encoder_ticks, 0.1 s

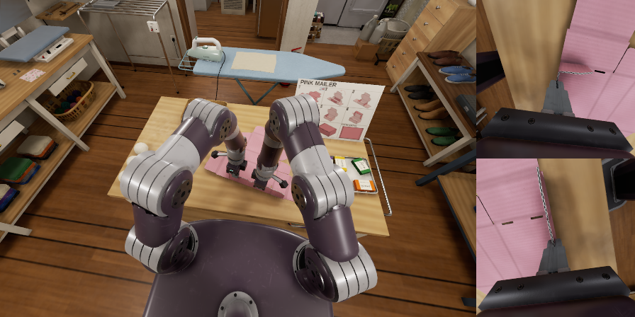R joints -24 56 3 117 12 1 -63, 381 -42 60, 4 2 -100, -97 25 -3, 3. L joints -18 29 50 78 0 26 -85, 410 75 85, -5 2 -100, 97 -23 -6, 2. Torso joints 826. Base. Camera 15 11 849, 53 7 -84, 13 -99 0
1769,2685,2076,3385,2187,2062,1326,3,1840,2373,2622,2932,2048,2346,1080,2,826,0,0,2048

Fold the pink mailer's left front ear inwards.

1762,2695,2063,3384,2164,2065,1336,0,1835,2377,2622,2927,2053,2339,1104,0,827,0,0,2048
